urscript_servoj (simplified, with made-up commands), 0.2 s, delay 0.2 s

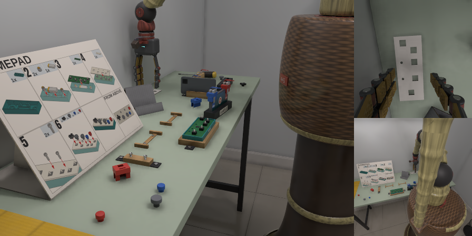R joints 31 50 43 46 0 41 87, 628 -364 53, -1 0 -100, -88 47 1, 66. Torso joints 394. Base. Camera 586 939 382, -6 -94 -35, -100 6 0
servoj([0.5482, 0.8650, 0.7491, 0.8085, -0.0006, 0.7189, 1.5111])
rq_move(127)
set_torso([0.394])
set_base([0.000, 0.000, 0.0000])

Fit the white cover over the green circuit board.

servoj([0.5457, 0.8583, 0.7552, 0.8151, -0.0011, 0.7113, 1.5124])
